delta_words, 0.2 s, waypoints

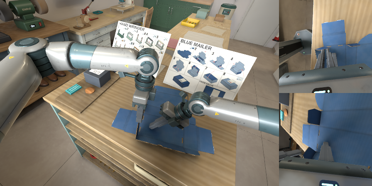R 98 561 361, -54 83 15, 80 56 -20, 0. L 30 473 340, -3 99 -10, 24 11 97, 9. Base. Camera 576, 4 69 72, 100 -6 0

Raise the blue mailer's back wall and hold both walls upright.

R down 14 near 2 tipnear 1 tipright 1 open 1 L right 12 up 1 away 45 tipnear 3 tipleft 1 open 40 B500500500
